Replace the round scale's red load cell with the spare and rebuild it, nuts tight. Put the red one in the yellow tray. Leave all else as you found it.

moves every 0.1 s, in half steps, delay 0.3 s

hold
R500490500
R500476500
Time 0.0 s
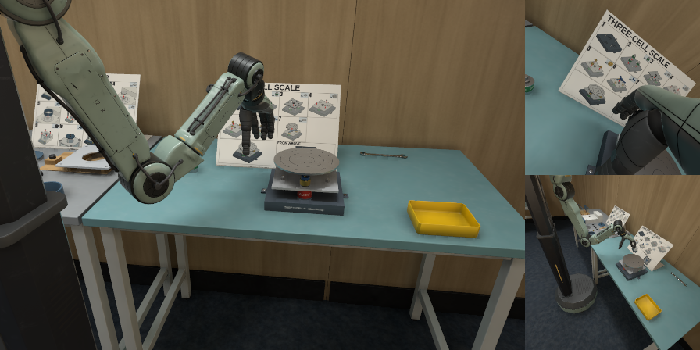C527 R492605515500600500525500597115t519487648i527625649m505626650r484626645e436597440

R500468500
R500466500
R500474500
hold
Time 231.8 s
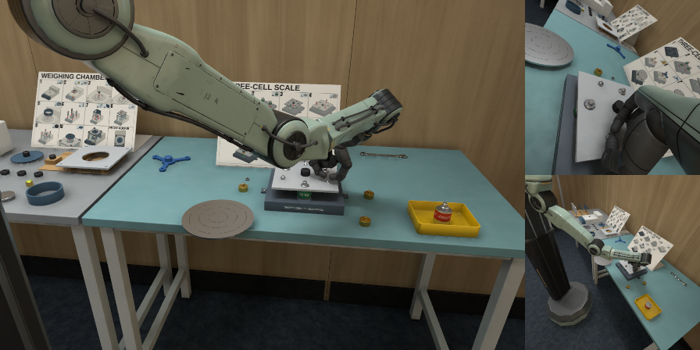C527 R547625495500600500426500567000t523542629i525569630m508554578r487551569e507569426

R501504497500576500500
R501502497502578499500
R501502497501578497500
R501502497499574498500t500503499
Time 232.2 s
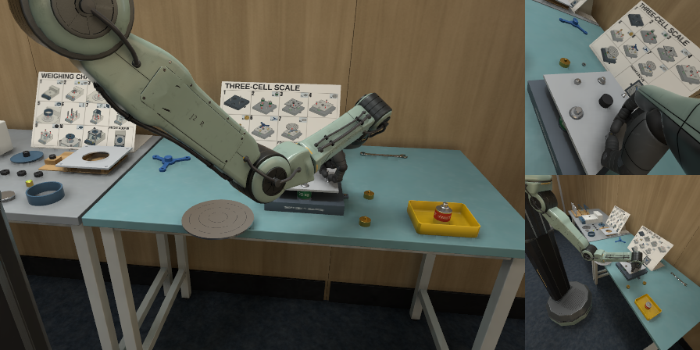C527 R547625495500600499467500594000t523542628i525569630m508554578r487551569e498583417

R501502497500550500500t500501500i500498500
R500502500502520499500t500499500i500501500
hold
Rt500499500i500502500
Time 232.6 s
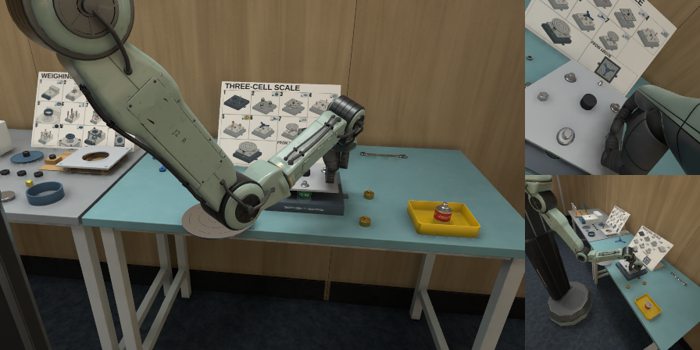C527 R548625494500600499521501598000t523542629i525569630m508554578r487551569e486594410

Rt500498500
Rt500497500i500503500
Rt500496500
Rt500498500i500503500m500499503r500499503
Ri499502500m500499507r500499506
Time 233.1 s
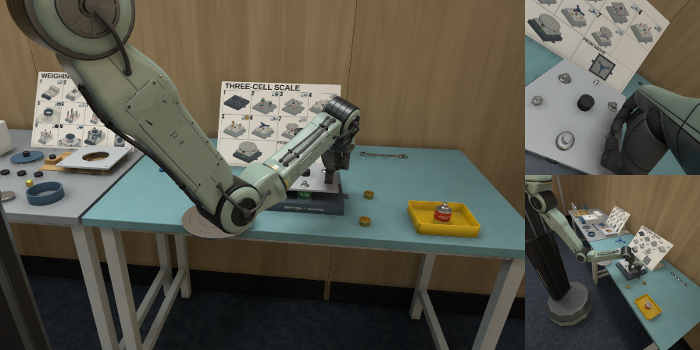C527 R548626494500600500525500597002t523541628i524570630m508554578r487551569e483595409

Rm500499508r500498508
Rm500500507r500499507
Rm500500505r500499505
hold
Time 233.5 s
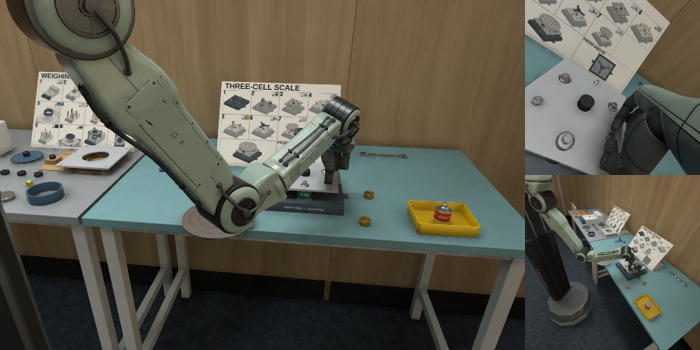C527 R548626494500600500525500597006t523538628i524574630m508553581r487550572e483595409

hold
R488502502
R477504502
R484504491
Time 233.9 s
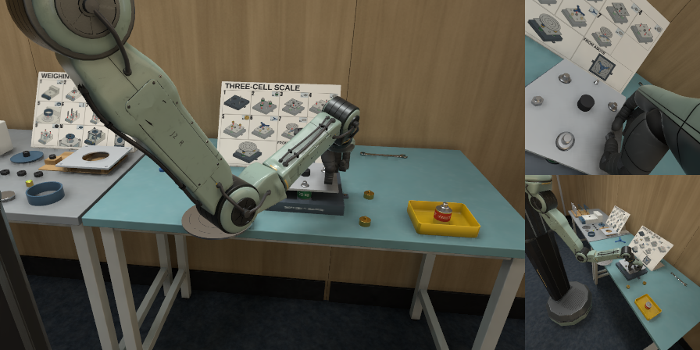C527 R548626494500600500525500597006t522538628i524574630m508552588r487548579e483595409

R500502478
R517500478
R527502487
R530502499i501495499
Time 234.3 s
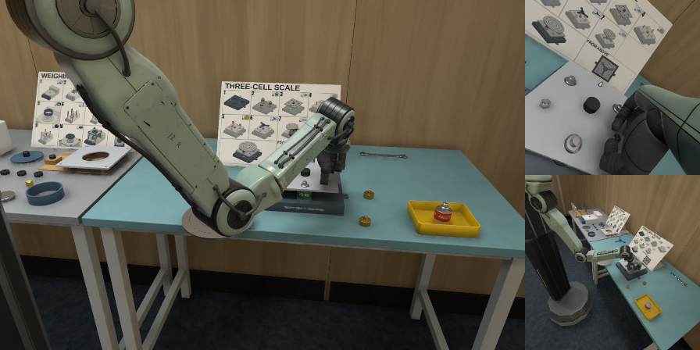C527 R545626494500600500525500597006t522538628i524574630m508552589r487548579e481597408

R524502512i501495499
R510500522
R496498527i500500499
R481500522i500501500
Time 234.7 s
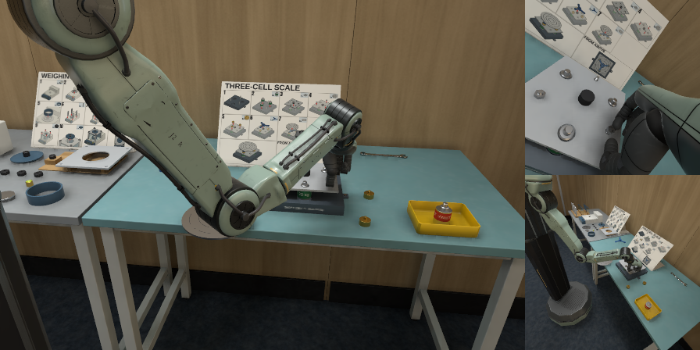C527 R549626492500600500525500597007t522538628i523576631m508552589r487548579e484596408

R472500511500500500500
R468502500t504503499
R470500490t505504499
R484502481
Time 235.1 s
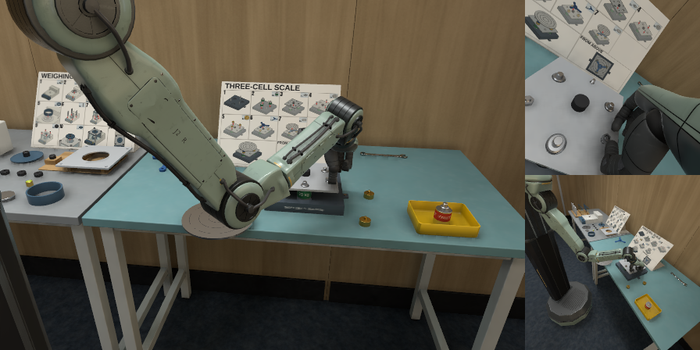C527 R550626496500600500525500597008t520536629i524573630m508552589r487548579e485594411

R505500474t501501500
R521500477t499500500
R529500487t499499500
R533502498
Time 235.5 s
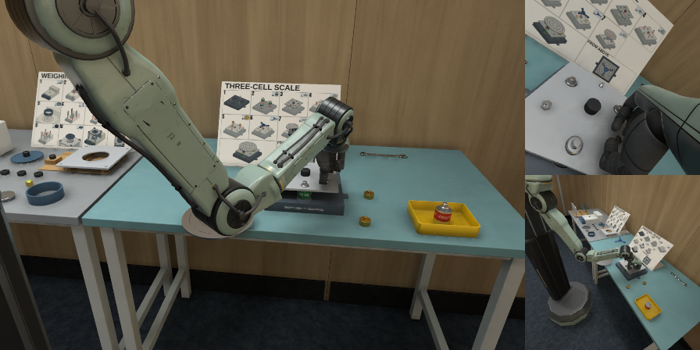C527 R544626495500600500525500597005t523539629i524574630m508552589r487548579e481597408

R528502511i500495499
R510500522
R494498528i500499500
R479500523i500501500
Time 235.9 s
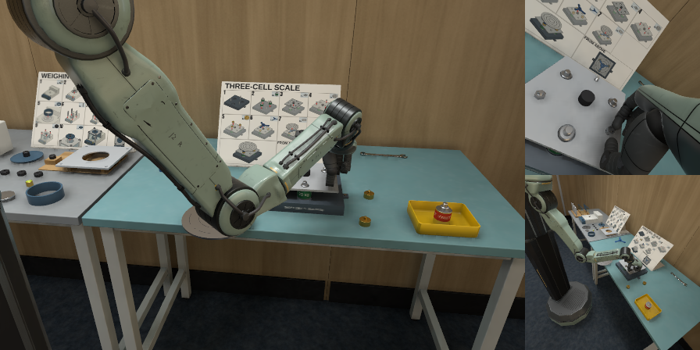C527 R549626492500600500525500597006t523539629i524576631m508552589r487548579e484595408

R472500511
R467502498t504503499
R469502491t506504499
R485502482t504504499
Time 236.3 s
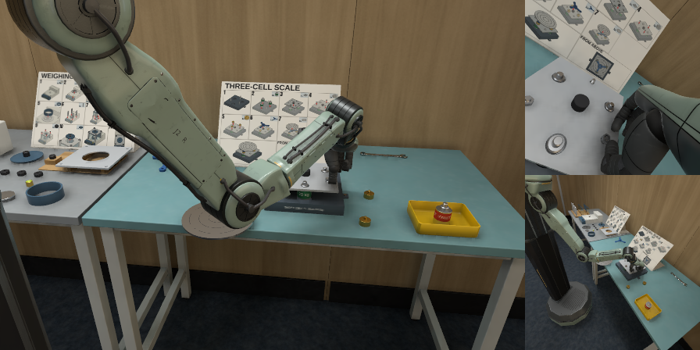C527 R550626496500600500525500597008t519536629i524573631m508552589r487548579e485594411

R505500474t501501500
R520500475t499499500
R531500486
R533502498i500496499
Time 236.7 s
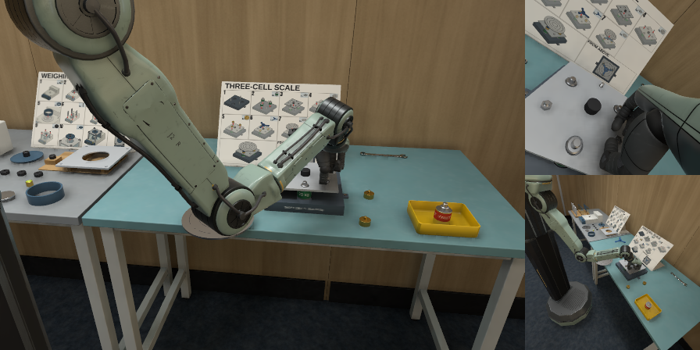C527 R544626495500600500525500597005t523539629i524574631m508552589r487548579e481597409

R526502512i500495498
R510500522i500497499
R494500528i500499500
R479500523i500501500
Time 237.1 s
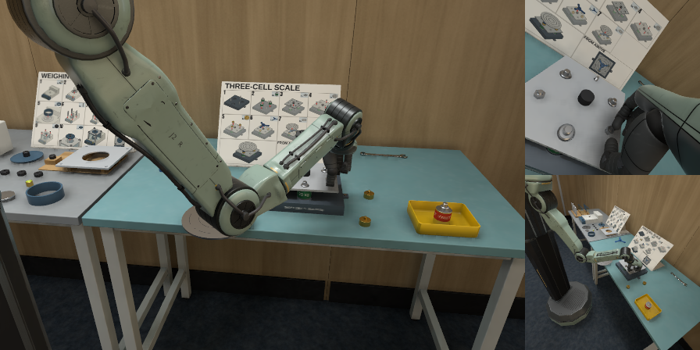C527 R548626492500600500525500597007t522539629i524577631m508552589r487548579e484595408

R472500511
R469500497t503503499i500501500
R470500488t505503499
R485502482t504504499
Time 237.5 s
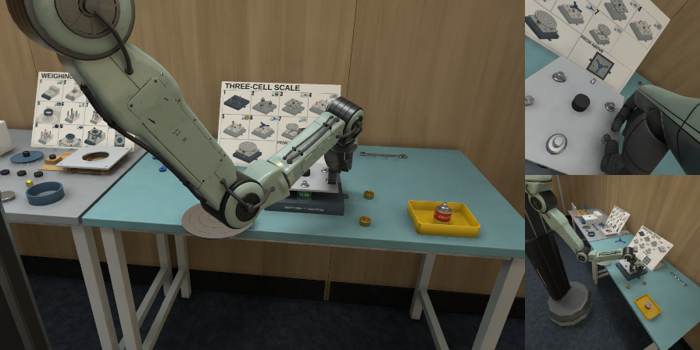C527 R549626496500600500525500597007t519536629i524573630m508552589r487548579e485594411

R503502475t501501500
R521500477
R531500486t499499500
R535502497i500496499
